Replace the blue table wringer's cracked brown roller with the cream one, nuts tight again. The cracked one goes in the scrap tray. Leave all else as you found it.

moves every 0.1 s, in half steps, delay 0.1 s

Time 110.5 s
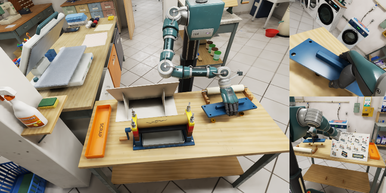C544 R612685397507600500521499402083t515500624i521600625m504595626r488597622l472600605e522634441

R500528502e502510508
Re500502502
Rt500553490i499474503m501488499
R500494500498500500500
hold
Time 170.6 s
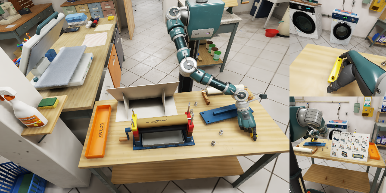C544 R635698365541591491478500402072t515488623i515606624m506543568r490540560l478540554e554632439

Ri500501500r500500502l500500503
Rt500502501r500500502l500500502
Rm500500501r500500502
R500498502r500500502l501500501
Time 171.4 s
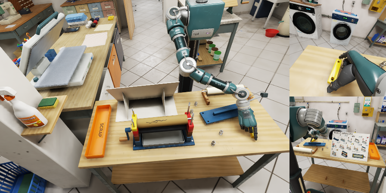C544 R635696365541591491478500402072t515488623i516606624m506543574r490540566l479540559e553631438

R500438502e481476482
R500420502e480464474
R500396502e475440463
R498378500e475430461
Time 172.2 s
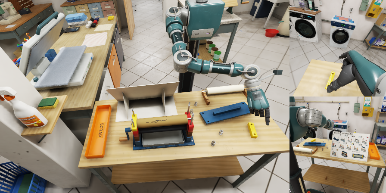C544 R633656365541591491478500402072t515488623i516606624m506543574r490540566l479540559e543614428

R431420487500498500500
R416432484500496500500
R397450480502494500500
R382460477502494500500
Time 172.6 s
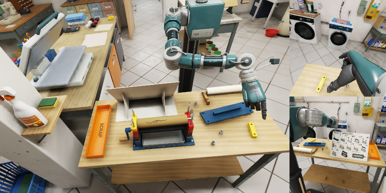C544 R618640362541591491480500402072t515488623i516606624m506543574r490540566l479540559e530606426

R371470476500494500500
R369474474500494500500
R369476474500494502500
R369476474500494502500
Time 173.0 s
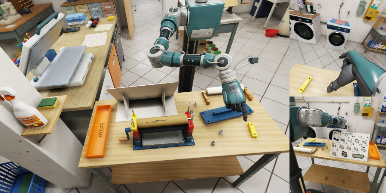C544 R595635357542590493483500401072t515488623i516606624m506543574r490540566l479540559e510604431

R369474474500494500500e423480538
R367476475500494500500e429478539
R369474474500494500500e440482536
R369474474500494500500e448482534
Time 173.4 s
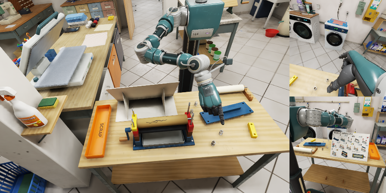C544 R565630351542591495488500401072t515488623i516606624m506543574r490540566l479540559e494600438

R369474474500494500500
R367474475500494502500
R368476479500494502500
R369476484500494500500
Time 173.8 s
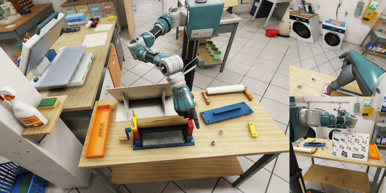C544 R537624345542591497493500400072t515488623i516606624m506543574r490540566l479540559e484597445

R372480496500494500500
R373484510500494500500
R374488524500494502500e472488529
R375492538500494502500
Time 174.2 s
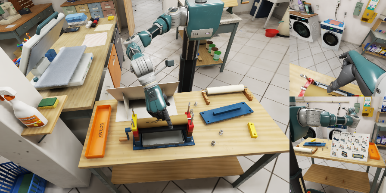C544 R514621345543590499496501400072t515488623i516606624m506543574r490540566l479540559e480595449

R378494550498494500500
R382500559500494500500
R392512559500494500500
R407528552500494500500
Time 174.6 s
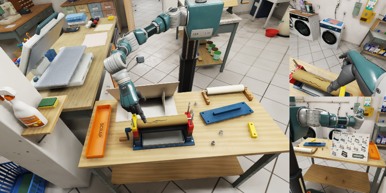C544 R486620355543590501501500400072t515488623i516606624m506543574r490540566l479540559e472594458

R433552540
R457568528500498502500
R483568514
R495556507e502516500
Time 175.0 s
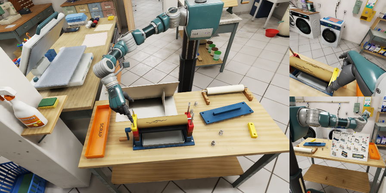C544 R473631362542591501504500400072t515488623i516606624m506543574r490540566l479540559e468597465

R503534503
hold
R501500504500500500500
R503496503
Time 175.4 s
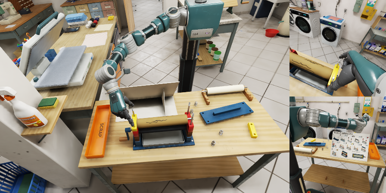C544 R472638362542591501504500400072t515488623i516606624m506543574r490540566l479540559e468600466

hold
hold
R502516502
R502534502
R502550502
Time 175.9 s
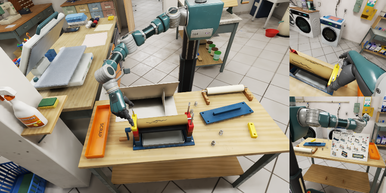C544 R472638362542591502504500400072t515488623i516606624m506543574r490540566l479540559e469600465

R504552501
R504550501
R503544503
R503534503
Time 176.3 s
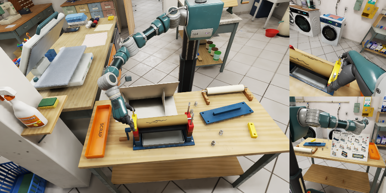C544 R472648362542591502504500400072t515488623i516606624m506543574r490540566l479540559e470604465

R503524503t500502501i500492502
Rt500508501i500490502
R503502503t500512501i500491501
Rt500507502i500493502
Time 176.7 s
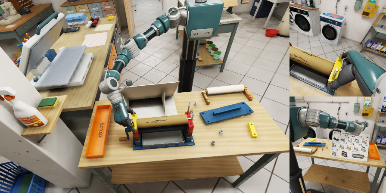C544 R472654362542591502504500400068t516489623i516600625m506543574r490540566l479540559e471607464

Rt499510504i499492502m500500498r500500498l500500499
Rt499508503m500500497l500500498
R502494502t499507502i500491502r500500498
R503478503t499507502i500492502m500500498r500500498
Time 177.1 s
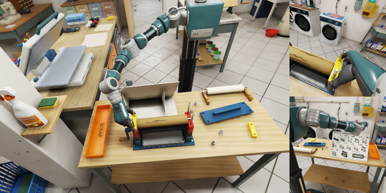C544 R472654362542591502504500400065t515491624i515599625m506543572r490540564l479540558e471607464

R503460503t500508502i500491502m500500498r500501498l500500499
R503442503t500510502i500490502r500501498l500500498
R503432503t501512503i501488502m500500498
R503426503e493468495
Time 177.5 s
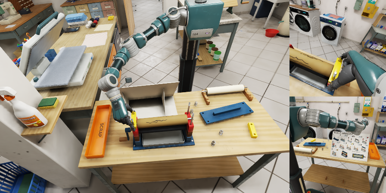C544 R472648362542591502504500400064t515492624i515598626m506543570r490541562l478540556e470604465

R503426503t500512502i500487502r500500499
R503428503t501514503l500501499
R505432503t501514503i500486502m500501499r500500499
R513438503500502500500t500515503i500485502
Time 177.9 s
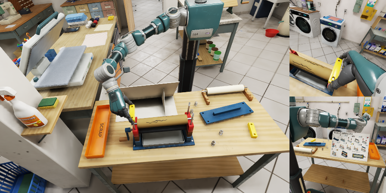C544 R472634362542591502504500400063t515493624i515597626m506543568r490541561l478540555e468598465

R530446504t500516503i500483502m500500499r500501499l501500499
R568464503500508500500t500518503i500482502m500500499
R608484504500514500500t501520503i501481502r500501499
R635496506500516500500e490500521
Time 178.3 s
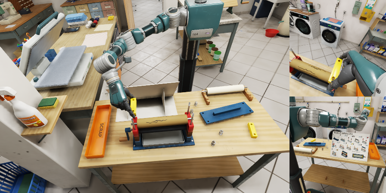C544 R478624362542591501501500400063t515493624i515597626m506544567r490542560l479540554e467595466

R641498509500516500500t500521503i501479502m500500499r500500498l500501499
R643498507500518498500t500522503i500478502m500500498
R643498507500518498500t500523503i500476502
R641498507500518498500t501524503i501475502l500500499
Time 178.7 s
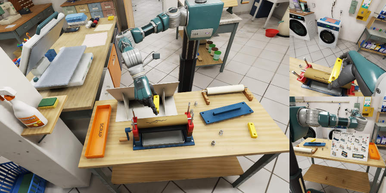C544 R505623363542591496489500401062t515494625i515596626m506544566r490542558l479541553e466595468

R641498507500518500500t501525503i502474502m500500499r499501499
R641498507500518500500t501527503i502473501l500500499e539508444
R643496507500518498500t501528503i501471501m500501499r500501499e547504436
R641498507500518498500
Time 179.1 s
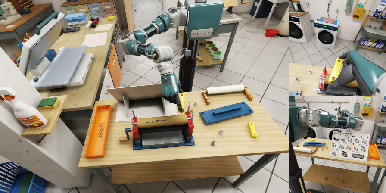C544 R533624363541591491477500403061t515494625i516596626m506544564r490543557l478541552e472597459

R639502507500518500500
R635510506500518500500
R628520506500516500500
R618536506500516500500e587520441
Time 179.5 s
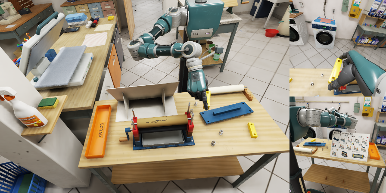C544 R561624364540591485465500406062t515493625i516595626m506545564r490543557l478541552e486600444

R610550506500518500500e585526452
R602566506500518500500e589532459
R596580507500518500500
R585596505498518500500
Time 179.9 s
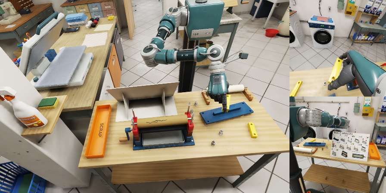C544 R581632364538591482455501411062t515493625i516595626m506545564r490543557l478541552e504605434

R579608507498518500500
R575614506500516500500e585556497
R573616506500516500500e588552501
R573616504498518500500e594550507
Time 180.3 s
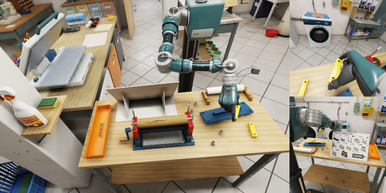C544 R599655365535591477443501418061t515494625i515595626m506545564r490543557l478541552e521616431

R571618506498518500500e600552514
R561614505500514500500e593546520
R546612504500510500500e580542525
R525594503500506500500e559534524
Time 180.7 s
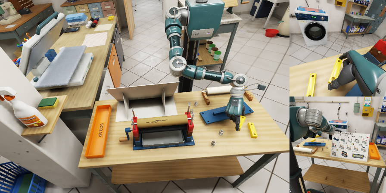C544 R613679365532591473434500425061t515494625i515595626m506545564r490543557l478541552e540626434

R511574504e537526520
R502548502e519516512
R500528502e512508508
R500518502e509504504
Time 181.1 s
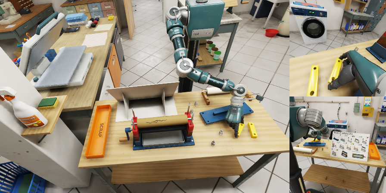C544 R617694365531591472432500427061t515494625i515595626m506545564r490543557l478541552e549632438

R498514502
R498510502
R498508502500502500500
hold
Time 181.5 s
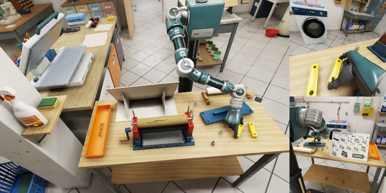C544 R617697365531591471432500426062t516494625i516595626m506545564r490543557l478541552e550632438

hold
R498504502
R498502502t500521503i500479502m500500499r500500499l500500499
R498500502t500507501i500493501l500500499
Rt500499500i500500501m500500501r500500501l500500501
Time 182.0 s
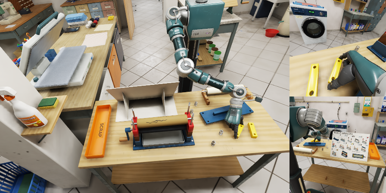C544 R617697365531591471432500427062t516494625i516596626m506545563r490543557l478541551e550632438

Rt500499500i500501500m500500501r500500501l500500501
Rt500499500i500501500
Rt500499500i500501500
Rt500499500i500504499m500499501r500499501l501499501
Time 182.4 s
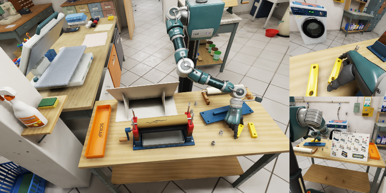C544 R617697365531591471432500427067t516490624i516600626m506545564r490543557l478541552e550632438

Rt499498499i499506498m500499505r500499502l501499504
Rt499498499i499506498m500499507r500497504l500500503
Ri499503499m500499507r500498506l500499502
Rm500500505l500500502
Rr500501503
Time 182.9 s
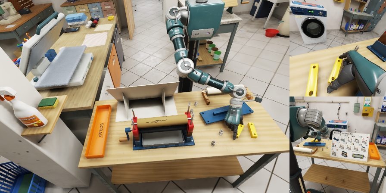C544 R616698365531591471432500427072t515487623i515606624m506543571r490540562l478540555e550633439

R500496502r500500502l500500502
R500486502m500500501
R500472502r500500501l500500501
R502460502l501499502
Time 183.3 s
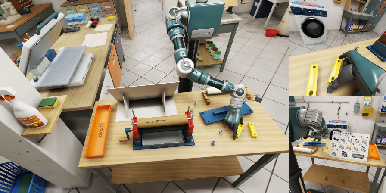C544 R616697365531591471432500427073t515487623i515606624m506544574r490540565l478540558e549632438

R500458502
R502470502
hold
hold
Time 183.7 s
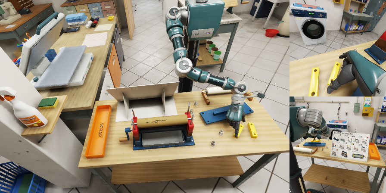C544 R616689365531591471432500427073t515487623i515606624m506544574r490540566l479539559e547630437

R500500502
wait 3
R498500502
hold
R498500502
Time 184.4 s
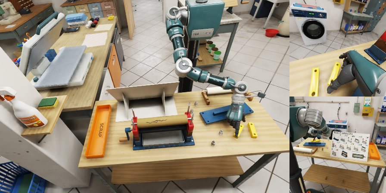C544 R616689365531591471432500427073t515487623i515606624m506544574r490540566l479539559e547630437

hold
hold
Ri501500500m500500501
Ri503500500m499501511
Ri505500500m498512532
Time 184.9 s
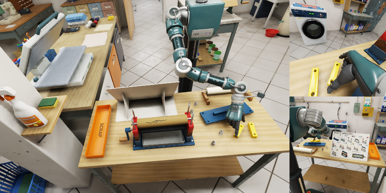C544 R616689365531591471432500427072t515487623i516605624m506544575r490540566l479539559e547631437

Ri507502500m499541546
Rm501554535
Rm502543516
Rm501526502
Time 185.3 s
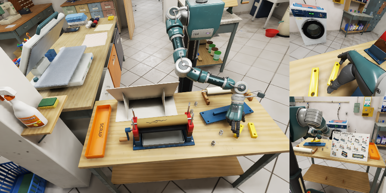C544 R616690365531591471432500427095t515487623i523605625m505589625r490540566l479539559e547631437

hold
hold
hold
R498476502t500509501i500494501m500494500
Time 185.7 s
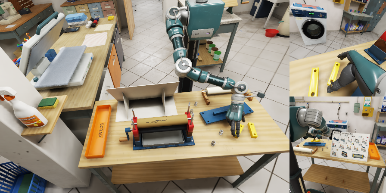C544 R616689365531591471432500427096t515488623i523606624m506606625r490540566l479539559e547631437

R495450503t500515501i500489501m500488500e482478486
R480422501500496502500t500513501i500488500m500488500e460466478
R461410501501490506500t500506500i500496500m500495500e441460476
R434404499504484509500t500502500i501496500m500495500e417456478
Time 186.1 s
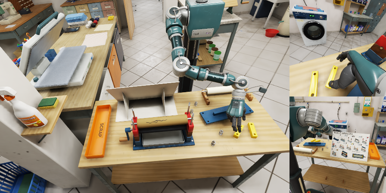C544 R614679365531591472433500426077t515502624i523593625m506594625r490540566l479539559e543627434

R416404499505478511500t500507500i500497500m500497500e402450483
R405406497505476513500t500501500i500498500e395446491
R403406497505476513500i500499500m501499500e399442498
R403406499505478513500e406438503
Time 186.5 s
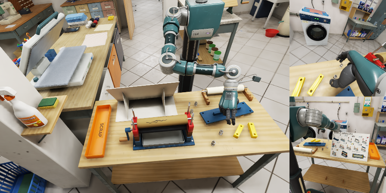C544 R596659365527594479445497417070t515506624i523591625m506591625r490540566l479539559e524617431

R405406499505478513500m500499500
R405412499505476513500
R403418497505476513500
R397428497505478513500
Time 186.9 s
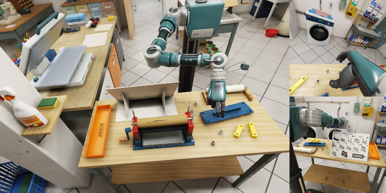C544 R579643365522596485457496410071t515504624i524590625m506590625r490540566l479539559e505605433

R393436498505478513500e421448538
R389450498505476513500
R385460499505476513500
R379474499505476513500
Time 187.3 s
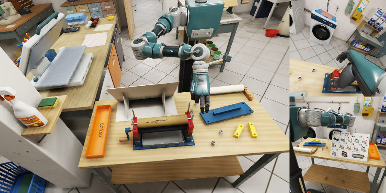C544 R554630364514599492475496403071t515504624i524590625m506590625r490540566l479539559e489596441

R374484498505478513500
R372494498505478513500
R374500498505478513500e453486554
R387516499505476513500e462488548
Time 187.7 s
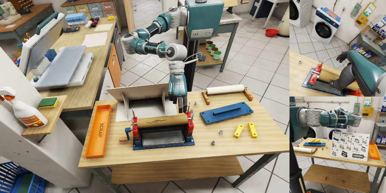C544 R531627364508600497489497401071t515504624i524590625m506590625r490540566l479539559e476592453

R403534499505478511500e473500537
R433556501502486508500
R459570501
R482568504
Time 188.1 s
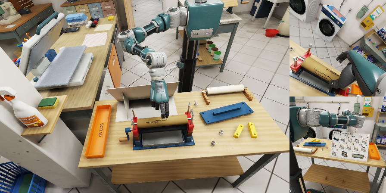C544 R509635363501600500504500400071t515504624i524590625m506590625r490540566l479539559e470592461

R495552503
R502528502
R504510501
hold
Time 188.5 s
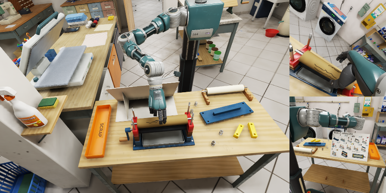C544 R507644363500600500503500400071t515504624i524590625m506590625r490540566l479539559e469596462

R503498503
hold
R503508503
R502528502
R504548501
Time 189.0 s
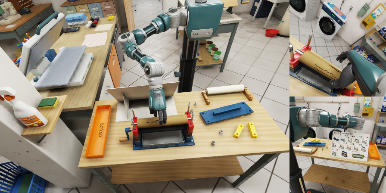C544 R508645363500600500503500400071t515504624i524590625m506590625r490540566l479539559e469596462

R504556501
R503550503
R501536504
R503520503
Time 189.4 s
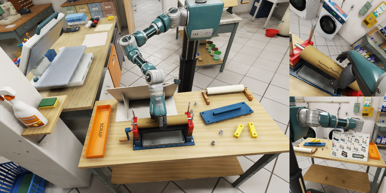C544 R508656363500600500503500400071t515504624i524590625m506590625r490540566l479539559e470600462

hold
R502502502
hold
Rt500507500i500494500m500494500
Rt500512500i500489500m500489500
